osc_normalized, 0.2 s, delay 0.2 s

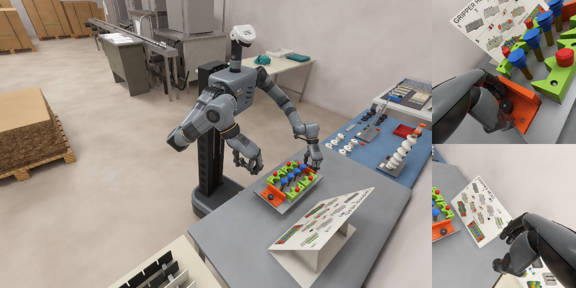R 451 -500 411, 1 1 -100, 99 17 1, 42, tips 17 18 123, 26 76 125, 6 76 125, -13 40 67. L 582 55 85, 0 -2 -100, -79 62 -1, 43, tips 17 -16 123, 26 -76 125, 6 -76 124, -13 -40 66. Base. Camera 680 -971 898, -48 63 -61, 78 62 2

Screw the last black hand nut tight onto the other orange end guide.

[0.000, 0.000, 0.000, 0.000, 0.000, 0.000, 0.13, 0.000, 0.000, 0.000, 0.000, 0.000, 0.000, 0.000, 0.000, 0.000, 0.000, 0.000, 0.000, -0.015, 0.013, 0.135, 0.000, 0.000, 0.000, 0.03, 0.000, 0.000, 0.000, 0.000, 0.000, 0.000, 0.000, 0.000, 0.000, 0.000, 0.000, 0.000, 0.000, 0.000, -0.001]
